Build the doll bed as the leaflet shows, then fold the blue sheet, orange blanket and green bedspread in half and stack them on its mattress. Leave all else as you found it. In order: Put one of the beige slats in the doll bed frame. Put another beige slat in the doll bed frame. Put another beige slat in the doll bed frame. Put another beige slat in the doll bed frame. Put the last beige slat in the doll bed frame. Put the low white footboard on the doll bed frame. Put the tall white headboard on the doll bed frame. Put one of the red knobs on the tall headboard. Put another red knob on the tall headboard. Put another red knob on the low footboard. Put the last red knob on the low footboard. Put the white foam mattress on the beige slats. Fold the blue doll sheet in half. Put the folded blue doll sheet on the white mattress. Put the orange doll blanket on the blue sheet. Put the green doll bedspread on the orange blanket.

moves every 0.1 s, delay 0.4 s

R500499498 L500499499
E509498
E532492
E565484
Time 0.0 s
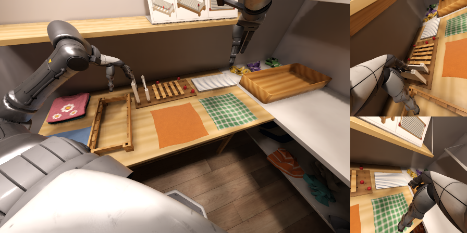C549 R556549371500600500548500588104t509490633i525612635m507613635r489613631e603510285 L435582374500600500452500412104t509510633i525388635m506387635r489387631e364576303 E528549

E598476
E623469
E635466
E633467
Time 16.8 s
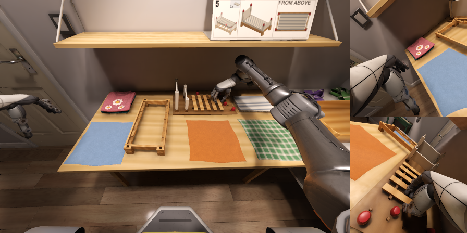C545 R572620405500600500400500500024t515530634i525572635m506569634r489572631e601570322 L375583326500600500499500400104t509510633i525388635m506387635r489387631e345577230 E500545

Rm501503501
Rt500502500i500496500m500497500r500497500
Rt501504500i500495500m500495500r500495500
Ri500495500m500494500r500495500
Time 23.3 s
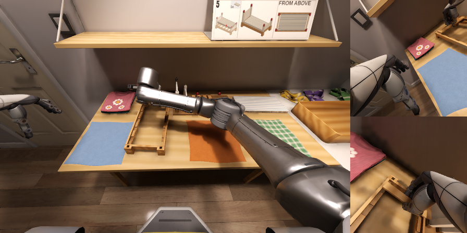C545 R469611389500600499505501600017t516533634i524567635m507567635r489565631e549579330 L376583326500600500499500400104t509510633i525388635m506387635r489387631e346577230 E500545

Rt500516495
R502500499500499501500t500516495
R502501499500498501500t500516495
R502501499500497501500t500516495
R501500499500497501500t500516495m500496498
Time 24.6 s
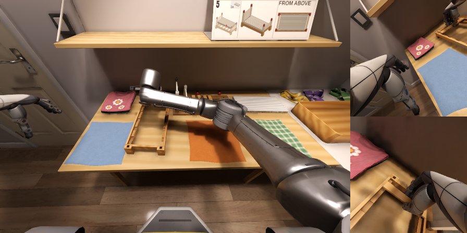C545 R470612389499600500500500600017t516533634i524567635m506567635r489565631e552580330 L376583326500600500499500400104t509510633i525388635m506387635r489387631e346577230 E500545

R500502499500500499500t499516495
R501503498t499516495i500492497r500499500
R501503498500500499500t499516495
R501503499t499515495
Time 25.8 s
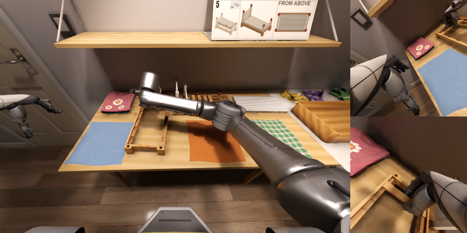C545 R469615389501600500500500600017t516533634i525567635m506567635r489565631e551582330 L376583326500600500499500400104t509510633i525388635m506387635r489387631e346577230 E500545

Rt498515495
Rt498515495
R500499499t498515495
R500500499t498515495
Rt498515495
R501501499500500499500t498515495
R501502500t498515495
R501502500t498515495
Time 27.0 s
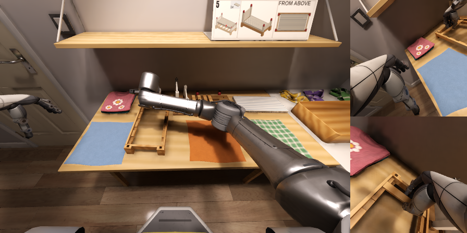C545 R469615389502600500500500600017t516533633i525567635m506567635r489566631e550582330 L376583326500600500499500400104t509510633i525388635m506387635r489387631e346577230 E500545

R501501499t498515495
Rt498515496r500499500
R501500499500501500500t498515496
R501499499502501500500t498515496m500495498
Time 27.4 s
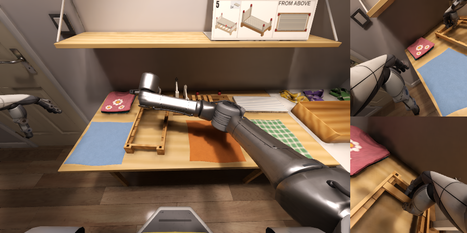C545 R469615389502600500500500600017t516533633i525567635m506567635r489566631e550582330 L376583326500600500499500400104t509510633i525388635m506387635r489387631e346577230 E500545

R500498499503500499500t498515495r500498499
R500496498504500499500t498515495
R500495498506501499500t498515495
R501496499507502499500t497515495r500499500
R501498499508502499500t497515495i499491497
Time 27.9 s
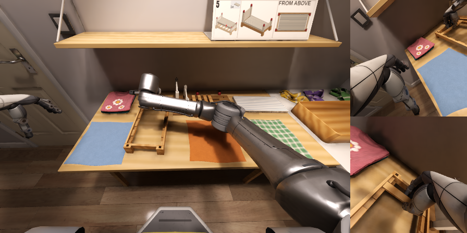C545 R469615389503600503500497600017t516533634i525567635m506567635r489566631e550582330 L376583326500600500499500400104t509510633i525388635m506387635r489387631e346577230 E500545

R501499499509501499500t497515495
R501499499508501499500t497515496
R501500499505501500500t497515496
R500502498t497515496
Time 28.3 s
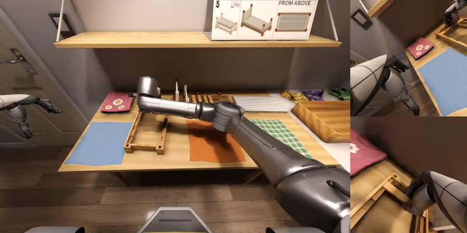C545 R469614390504599513502487599017t516533633i525567635m506567635r489566631e551583329 L376583326500600500499500400104t509510633i525388635m506387635r489387631e346577230 E500545

R501502498t497515495i498492498
R501501499t497515495
R501500499499500500500t497515495
R501500498t497515495i499491497
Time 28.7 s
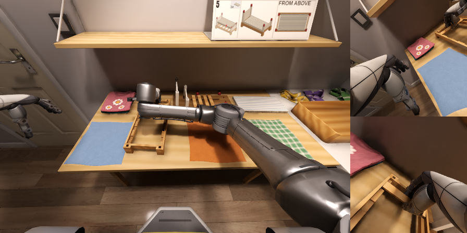C545 R469614390505598521503479598017t516533634i525567635m506567635r489566631e551584329 L376583326500600500499500400104t509510633i525388635m506387635r489387631e346577230 E500545

R501499498t497515496
Rt497515496
Rt497515495
Rt497515495
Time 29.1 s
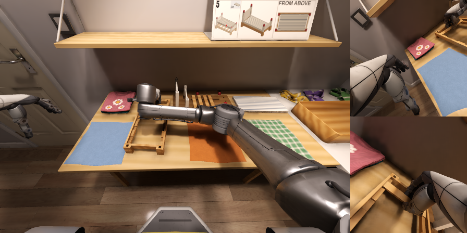C545 R469615390505598520503480598017t516534634i525567636m506567635r489565631e551585329 L376583326500600500499500400104t509510633i525388635m506387635r489387631e346577230 E500545

Rt497515495
Rt497515495
Rt497515495
Rt497515495
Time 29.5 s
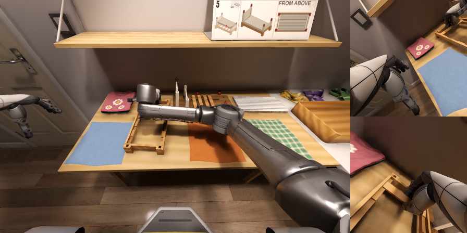C545 R469615390505598520503480598017t516533634i525567635m506567635r489565631e551585329 L376583326500600500499500400104t509510633i525388635m506387635r489387631e346577230 E500545

Rt497515495
Rt497515495
Rt497515496
Rt497515496
R501499499499500500500t497515496
R501499499497500500500t496515495
R501499499497500500500t496515495
R501500500497500500500t496515495
Rt496515495
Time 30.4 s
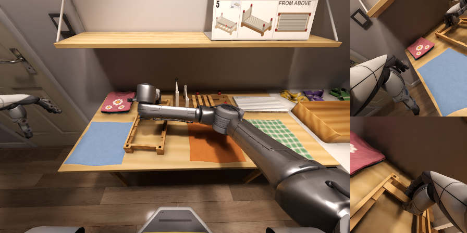C545 R469615390505598520503480598017t516533634i525567635m506567635r489565631e551585329 L376583326500600500499500400104t509510633i525388635m506387635r489387631e346577230 E500545

R501499499499500500500t496515495
Rt496515495
Rt496515495
Rt496513496i499492498
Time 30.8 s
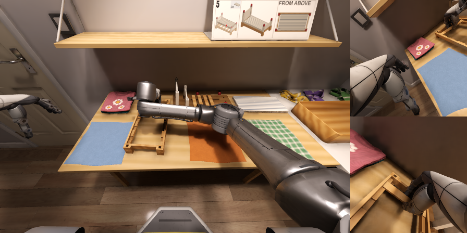C545 R469616390505599515503485599017t516533634i525567635m506567635r489565631e550584329 L376583326500600500499500400104t509510633i525388635m506387635r489387631e346577230 E500545

Rt498506498i500497499m500498499
Rt500499500i500501500m500501500r500501500
hold
Ri500501500m500501500
Rr500501500
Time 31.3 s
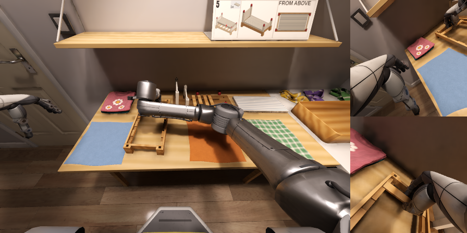C545 R469616390506599515503485599018t516533634i525567636m506567635r489565631e550584329 L376583326500600500499500400104t509510633i525388635m506387635r489387631e346577230 E500545

hold
Rt500499500r500501500
Rt500498500i500501500m500502500r500502500
hold
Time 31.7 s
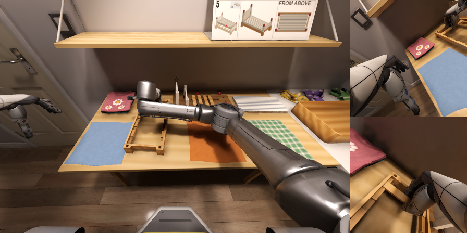C545 R469616390506599515503485599021t515532634i525569636m506569635r489567631e550584329 L376583326500600500499500400104t509510633i525388635m506387635r489387631e346577230 E500545

R501498499
Ri500502500m500501500r500503500
Rm500501500r500503500
R501498498
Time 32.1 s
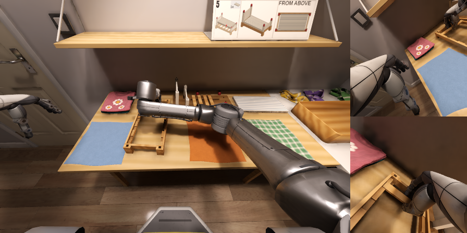C545 R469616390505599515503485599024t515530634i525570636m506570635r489568631e550584329 L376583326500600500499500400104t509510633i525388635m506387635r489387631e346577230 E500545

R501496498
R501493499r500501500
R501491498
R501489497e501493502
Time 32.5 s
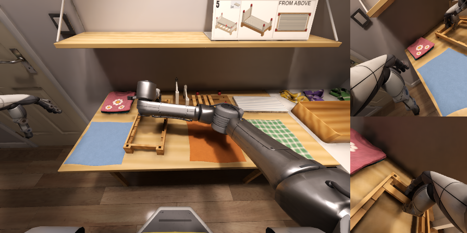C545 R469615389506599515503485599025t515530634i525571636m506571635r489571631e550584329 L376583326500600500499500400104t509510633i525388635m506387635r489387631e346577230 E500545

R501487493e500492503
R500487489
R500491491
R501496496
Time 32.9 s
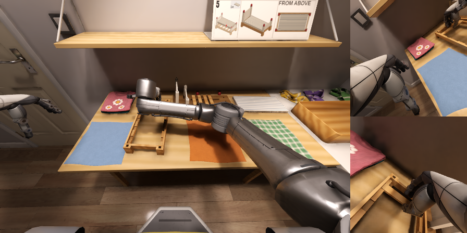C545 R469612389505599515503485599026t515530634i525572636m506571635r489572631e550582330 L376583326500600500499500400104t509510633i525388635m506387635r489387631e346577230 E500545

hold
hold
R506498493499498501500
R511497486497495501500
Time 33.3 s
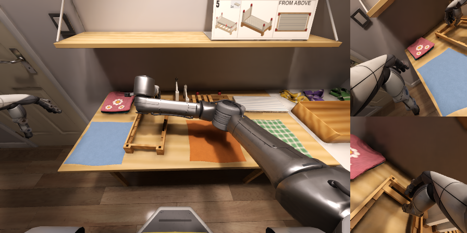C545 R469608386505599515503485599026t515530634i525572636m506571635r489572631e551581330 L376583326500600500499500400104t509510633i525388635m506387635r489387631e346577230 E500545

R518495479495492501500
R524494473493489501500
R528495470493488501500
R529494472493487501500e539503495
R531495478494486501500e542500494
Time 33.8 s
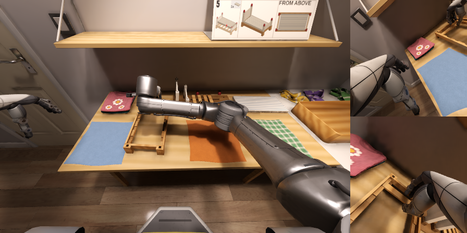C545 R472608382504599512498488599026t515530634i525572636m506571635r489572631e558582330 L376583326500600500499500400104t509510633i525388635m506387635r489387631e346577230 E500545

R534498484496485500500
R536499491498484500500
R537499495498484500500i500499500r500499500
R537499496499484500500t500502500i499497499m500499500
